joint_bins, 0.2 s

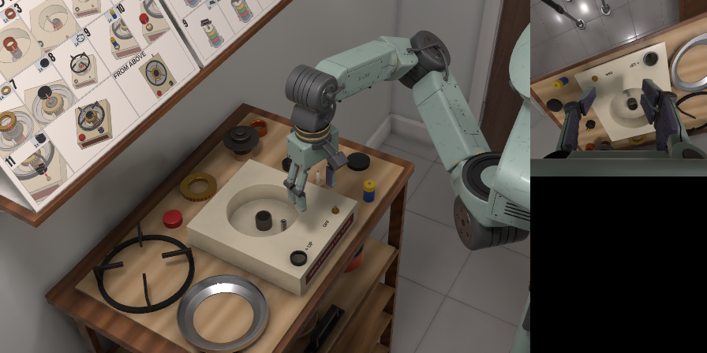R joints 51 109 -56 119 -56 107 -76, 550 85 190, 0 0 -100, 42 91 0, 73. Torso joints 594. Base. Camera 118 968 1172, 38 -62 -69, -88 -47 -7

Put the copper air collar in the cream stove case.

146 126 115 122 118 123 109 145 127 128 128 128
